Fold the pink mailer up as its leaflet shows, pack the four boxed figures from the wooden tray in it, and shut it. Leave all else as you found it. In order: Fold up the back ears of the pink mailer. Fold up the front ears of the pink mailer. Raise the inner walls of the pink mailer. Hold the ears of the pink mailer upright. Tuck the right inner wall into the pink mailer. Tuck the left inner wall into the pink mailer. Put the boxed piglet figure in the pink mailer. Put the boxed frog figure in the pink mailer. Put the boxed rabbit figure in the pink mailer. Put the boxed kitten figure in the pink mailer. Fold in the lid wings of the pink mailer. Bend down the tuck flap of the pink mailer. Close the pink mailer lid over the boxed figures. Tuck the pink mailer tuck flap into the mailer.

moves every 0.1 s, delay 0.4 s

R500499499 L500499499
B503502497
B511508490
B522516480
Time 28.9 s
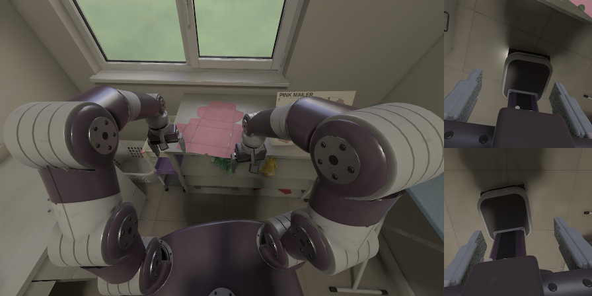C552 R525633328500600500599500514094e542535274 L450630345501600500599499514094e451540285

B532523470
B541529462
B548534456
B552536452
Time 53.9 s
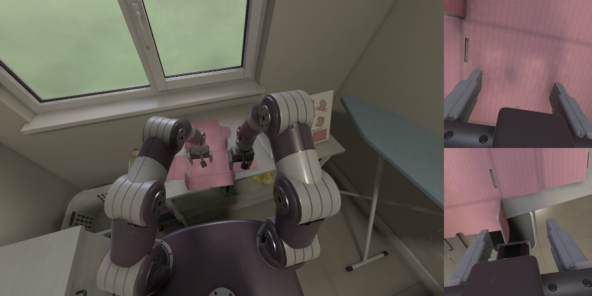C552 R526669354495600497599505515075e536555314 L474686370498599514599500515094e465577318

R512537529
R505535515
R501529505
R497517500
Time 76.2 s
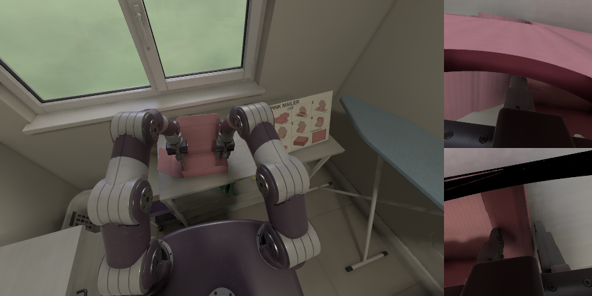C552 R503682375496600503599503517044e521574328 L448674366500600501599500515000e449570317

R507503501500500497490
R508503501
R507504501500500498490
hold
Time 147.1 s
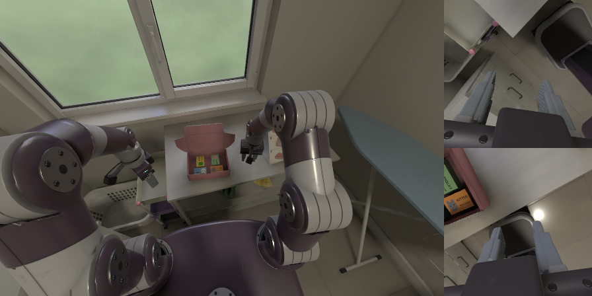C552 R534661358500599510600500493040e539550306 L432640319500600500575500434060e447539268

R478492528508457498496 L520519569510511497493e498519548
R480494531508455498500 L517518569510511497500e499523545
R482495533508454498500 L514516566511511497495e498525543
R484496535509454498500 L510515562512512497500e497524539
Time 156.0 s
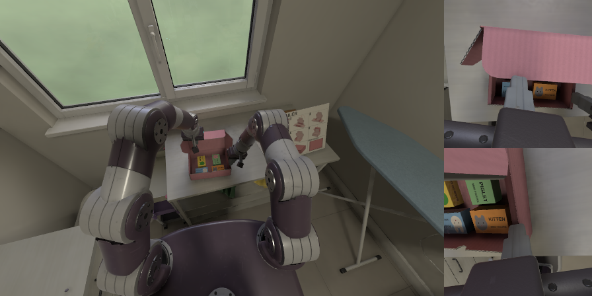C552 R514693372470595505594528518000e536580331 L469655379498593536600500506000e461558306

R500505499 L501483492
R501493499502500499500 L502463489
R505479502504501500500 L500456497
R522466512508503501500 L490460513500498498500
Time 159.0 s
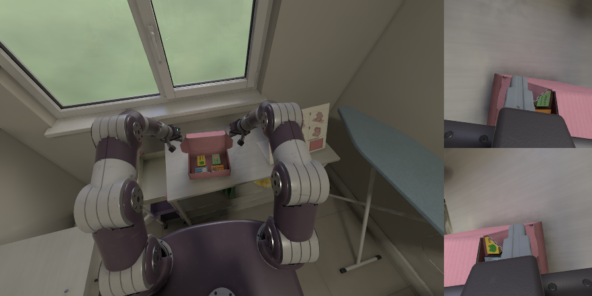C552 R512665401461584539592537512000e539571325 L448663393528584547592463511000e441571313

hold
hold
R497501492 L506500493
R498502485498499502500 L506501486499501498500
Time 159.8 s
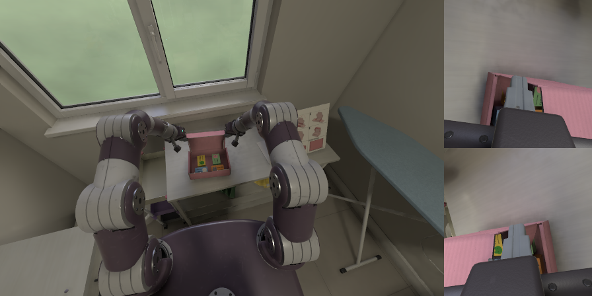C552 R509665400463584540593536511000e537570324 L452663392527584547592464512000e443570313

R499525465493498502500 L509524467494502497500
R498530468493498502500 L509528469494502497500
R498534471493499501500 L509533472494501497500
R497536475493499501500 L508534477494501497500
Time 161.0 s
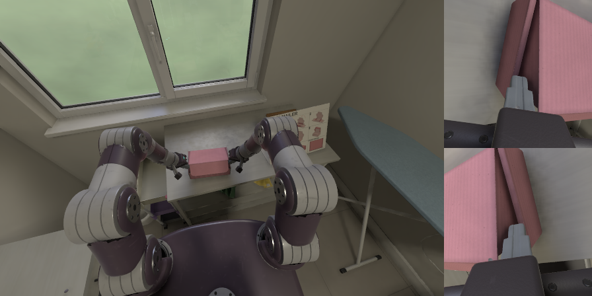C552 R515690371461589523592539504002e541578321 L452687363532589532591461517003e440577309

R542474490495496486500 L507463503503532517500
R543478490494495485515 L515474506503534516517
R539484490495495486500 L525481509503535516500
R532488491496497489500 L531486511503535515507
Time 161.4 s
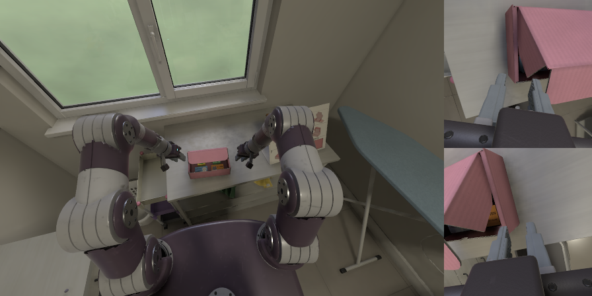C552 R529677370473594520596526507044e545565319 L449664363524594524596480482054e442559303

R519494494497498493500 L535491512503536514500
R508497497 L536496511502536514504
L539501512500536513500
L541504513499535512500
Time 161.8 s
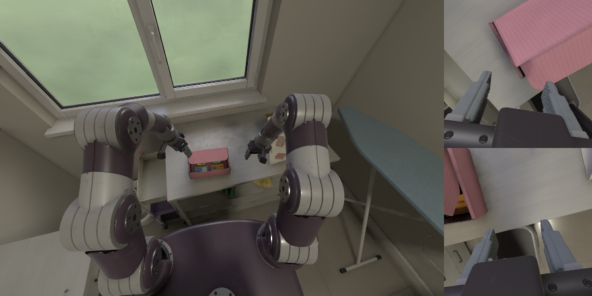C552 R543671366488598513599511512059e548558316 L456656366514597520582500442078e448556302

L538506512499530510500
L532506509500523508500
R499499498 L518503504500513504500
L506500500
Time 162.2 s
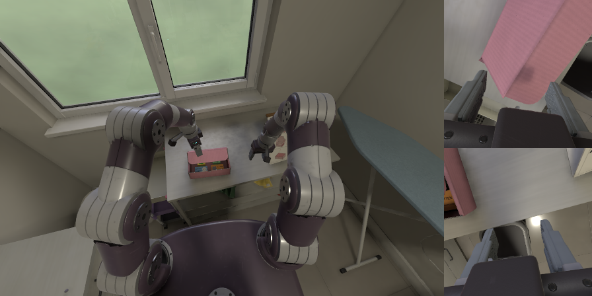C552 R547670366492599511599507513059e548557316 L474655372502599516534514407082e462560307

hold
R499499499
hold
hold
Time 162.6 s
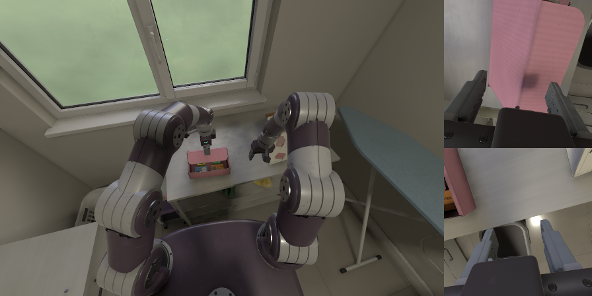C552 R547670365492599511599507513059e548557316 L482657374498599515512515402082e467564309

L498500499
hold
hold
hold
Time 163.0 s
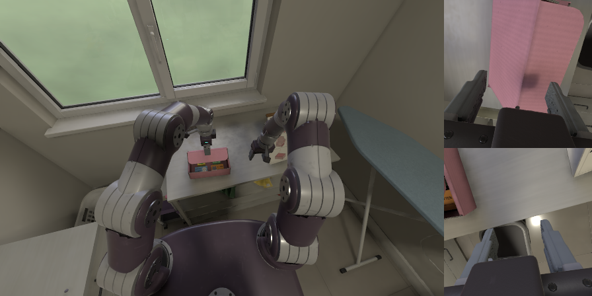C552 R547670365492599511599507513059e548557316 L483657375498599515512515402082e468564309

L502499494500499500500
L503501489500497500500
L503512490
L501524495
L500529495
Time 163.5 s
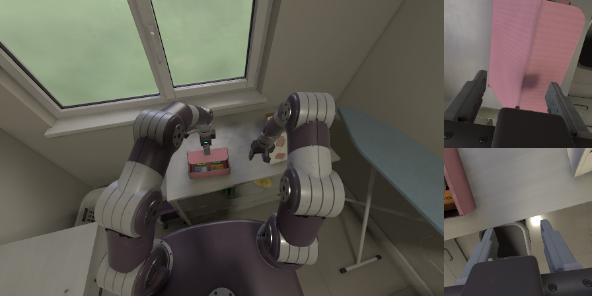C552 R547670365492599511599507513059e548557316 L482657375498599515512515402082e467564309

L500527493500500500497
L500531490498500500500
L500535490496500499496
L499529495500500500500
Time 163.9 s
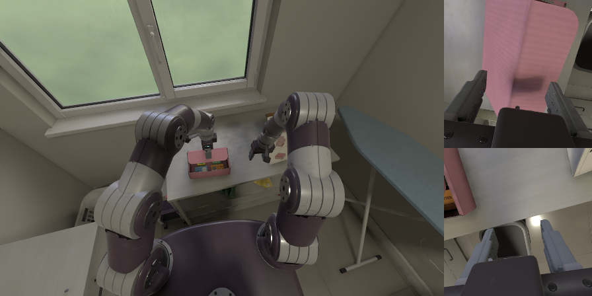C552 R547670366492599511599507513059e548557316 L483664372498599515515515402082e469567311

L499516501507500501479
L498509506513500502500
L499506507514500502484
L500503506510501501500
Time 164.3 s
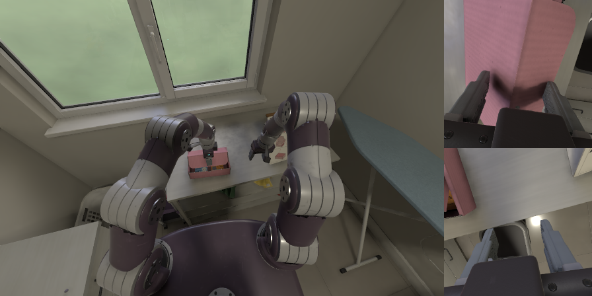C552 R547670366492599511599507513059e548557316 L484677369498599511515511402075e470574314

L500502502
L499503499
L500505495
L500508492498500500500
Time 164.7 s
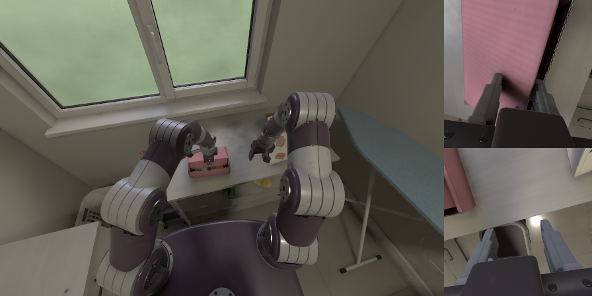C552 R547670366492599511599507513059e548557316 L483681371495596527514528405039e472574312

L500511490495500499527
L501514485493500499500
L501517481491500499539
L501518483491500499500
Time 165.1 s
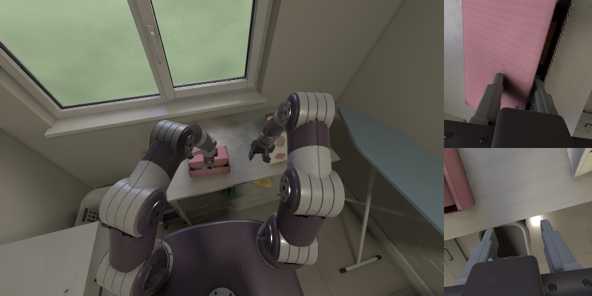C552 R547670366492599511599507513059e548557316 L484682371496596529514530405039e472575312

L501518486492499499500
L500513492495500499500
L500509496
L499504498
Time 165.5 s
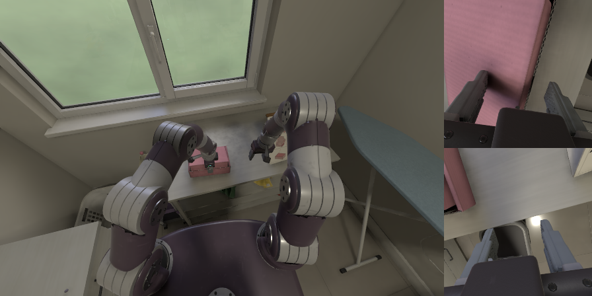C552 R547670366492599511599507513059e548557316 L484688366497598521514522403080e473577314

hold
hold
L499484499499499500500
L498467498499498500500
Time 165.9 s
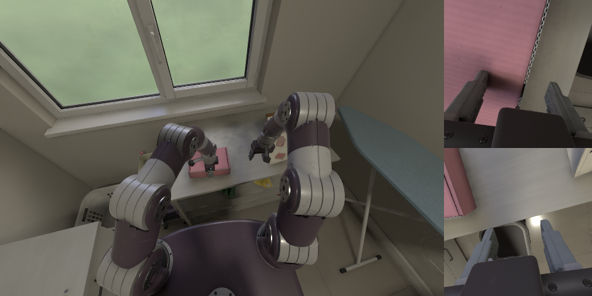C552 R547670366492599511599507513059e548557316 L485694363498599514514514402080e473581316

L495453496500492499500
L488450490501486498500
L478449483501482497500
L471454476500482498500
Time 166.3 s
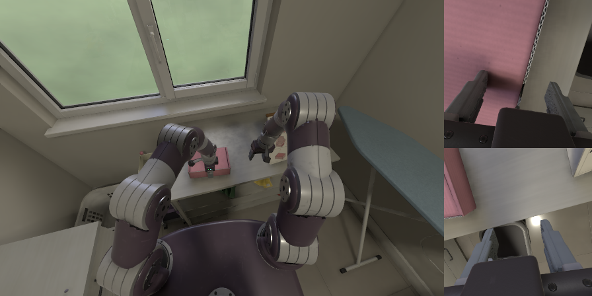C552 R547670365492599511599507513059e548557316 L485690362498599514515514402080e472577314

L468462474500485498500
L471472476500488499500
L482484485499493499500
L493494494499497500500
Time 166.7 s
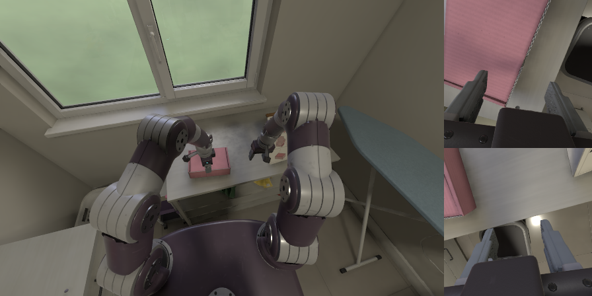C552 R547670365492599511599507513059e548557316 L480673358498599514531514406080e468564307

hold
hold
hold
hold
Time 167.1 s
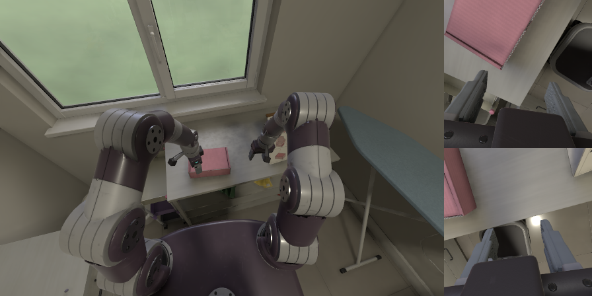C552 R547670366492599511599507513059e548557316 L470661350498599514547513413080e461553297

hold
hold
hold
hold
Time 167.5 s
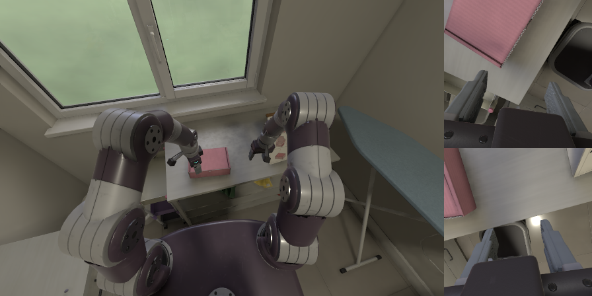C552 R547670366492599511599507513059e548557316 L469661349498599514548513413080e461553296

hold
hold
hold
hold
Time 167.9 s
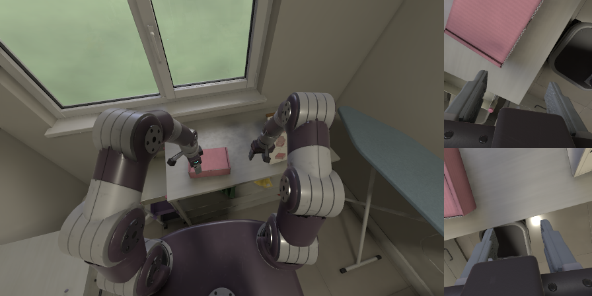C552 R547670366492599511599507513059e548557316 L469661349498599514548513413080e461553296

hold
hold
hold
hold
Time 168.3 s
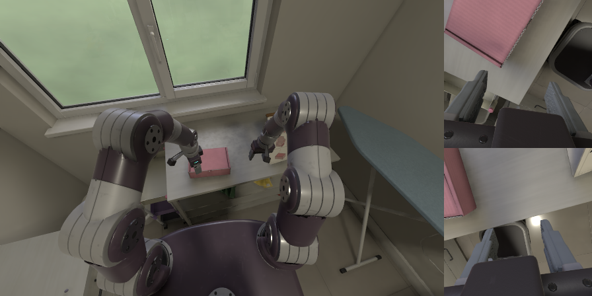C552 R547670366492599511599507513059e548557316 L469661349498599514548513413080e461553296

done
